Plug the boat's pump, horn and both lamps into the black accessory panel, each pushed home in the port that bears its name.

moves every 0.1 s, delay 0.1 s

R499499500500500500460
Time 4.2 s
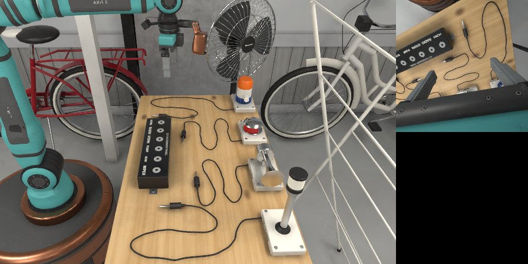C537 R477615498500600500513500599110

R499503499498503499460
R500511498496508496460
R503521493491518492460
R507529488486529488470
R511536482481538484500
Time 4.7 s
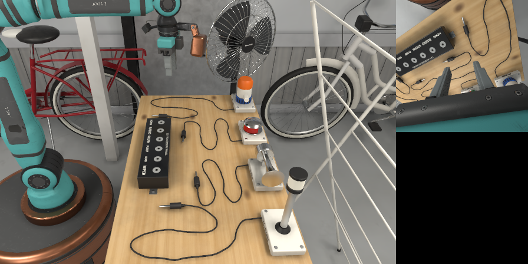C537 R478620496505600493528506596036

R514542478478543482500
R515546475477544480500
R515549474477545480500
R515549473477545480500
R514549473476546480500
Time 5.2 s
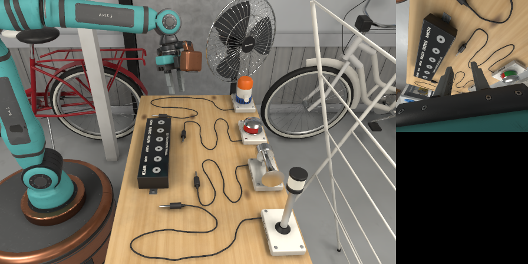C537 R484638488514590459578516561036

R512545474476545480500
R510542476477544481500
R507536480480538483500
R504531486484530487500
R502522492489520491500
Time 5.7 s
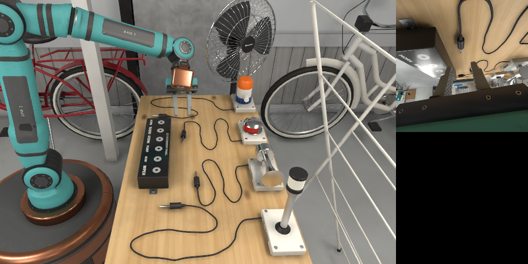C537 R488653480504573432599505512036

R500512496
hold
hold
hold
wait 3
R499498499
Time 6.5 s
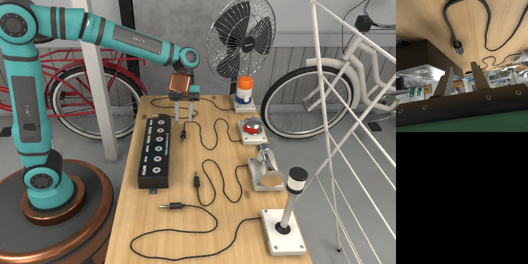C537 R489657478499568427600500498036

R498498499
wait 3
R499500499
R499509497
R499519495501500501500
R499528494
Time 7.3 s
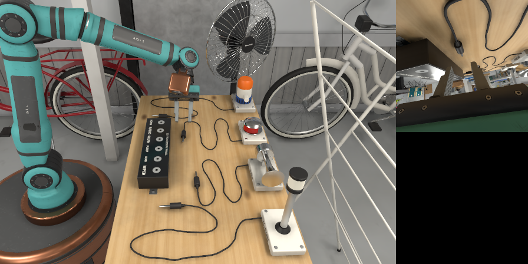C537 R488658478499568427600500498036

R499530494
R499527495
R499520496
R499513497
hold
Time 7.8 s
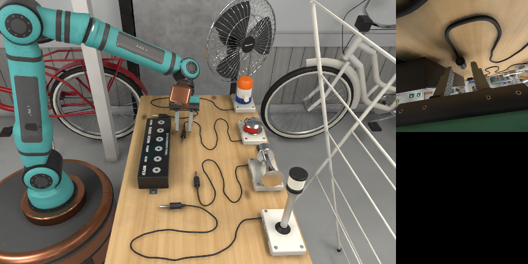C537 R488668476498568427600501498036

hold
hold
hold
R499498499500500500464
hold
hold
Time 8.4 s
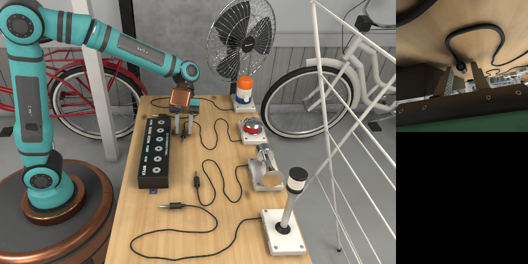C537 R488670476498568427600501498019

hold
R499496499501501496500
R500490499503503490500
R500481495508508479500
R500473488514514467500
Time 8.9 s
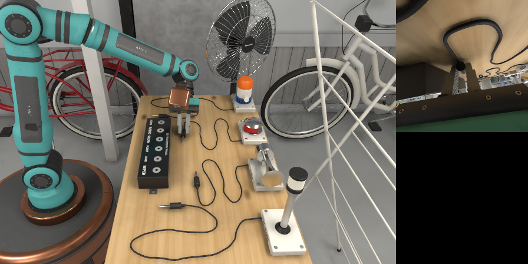C537 R489668476502570429600493496016

R500467477520519458500
R500462465524522453500
R500460452528525453500
R500459440531526455500
R497460434533526458500
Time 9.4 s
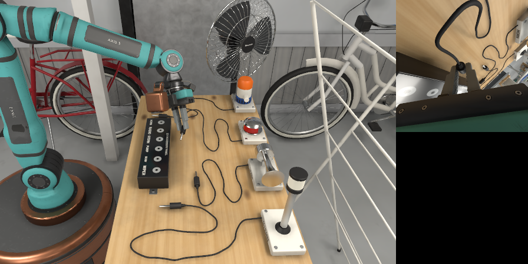C537 R489655462528582449576449459016

R491463433534525462500
R484468436535524466500
R475474443536524470500
R467479450538523473500
R462487460539523476500
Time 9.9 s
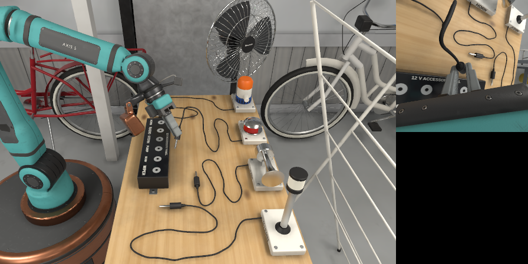C537 R485644441550582474536452420016

R459496469541522478500
R464504478538519482500
R472510486532515486500
R483510493522510491500
hold
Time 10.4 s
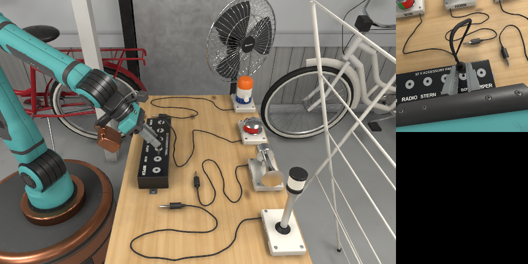C537 R471645430567574499504495400016

hold
hold
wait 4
R499500501
hold
hold
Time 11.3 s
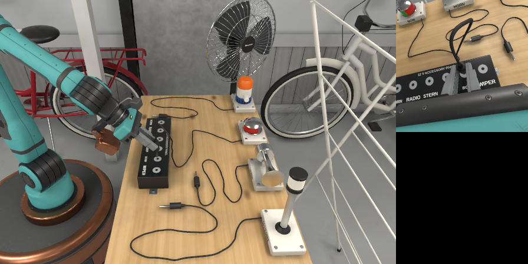C537 R471646430568573501502499400016

R499503502501500499500
R499506503
R499509503
R499510502501500499500
R499512501
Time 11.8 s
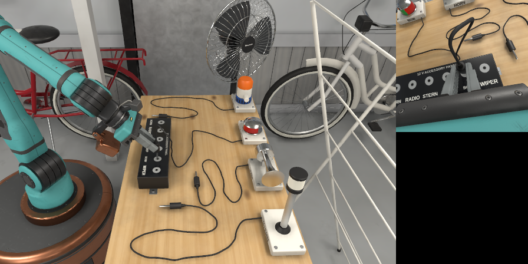C537 R471648431569572501502500400016

R499515500
R499519501
R499520501
R499519501
R499519501
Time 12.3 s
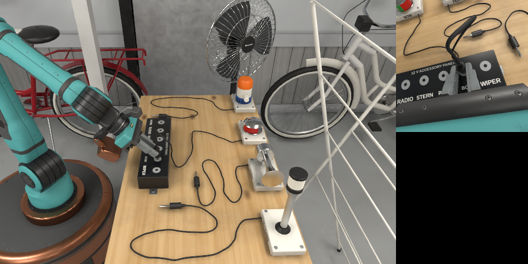C537 R471653430570571501502500400016

R499519501
R499516502
hold
hold
hold
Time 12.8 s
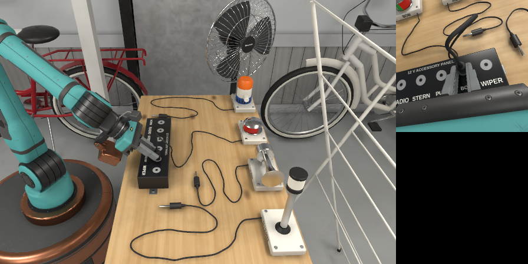C537 R471656430572570501501500400016

R499507502
R498502502
R499499502
R499497502
hold
hold
